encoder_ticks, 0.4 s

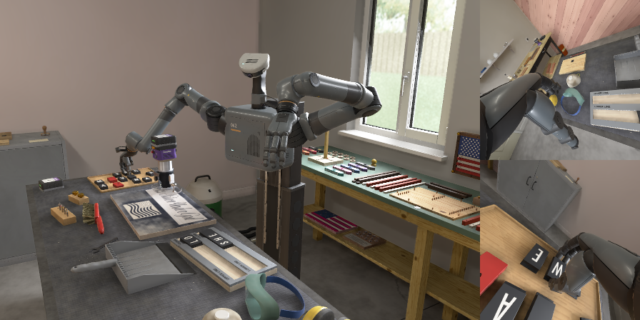R joints 68 119 -123 100 55 -47 122, 265 -761 25, -1 -2 -100, -19 -98 2, 43, tips 17 16 123, 26 76 124, 6 76 124, -13 40 65. L joints 69 133 -52 115 -77 70 -145, 427 413 358, 0 1 -100, -90 -43 -1, 96, tips 17 13 122, 29 -106 123, 6 -107 125, -18 -107 121. Torso joints 703. Base. Camera 1333 1165 674, -68 -68 -27, -71 71 1
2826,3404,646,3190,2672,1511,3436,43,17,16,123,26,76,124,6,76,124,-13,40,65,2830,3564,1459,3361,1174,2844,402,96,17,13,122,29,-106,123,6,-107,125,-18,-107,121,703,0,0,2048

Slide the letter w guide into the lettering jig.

2836,3442,680,3213,2686,1479,3391,28,18,31,121,26,70,124,6,70,123,-13,40,61,2831,3566,1458,3362,1175,2843,401,96,17,13,122,29,-106,123,6,-107,125,-18,-107,121,704,0,0,2048
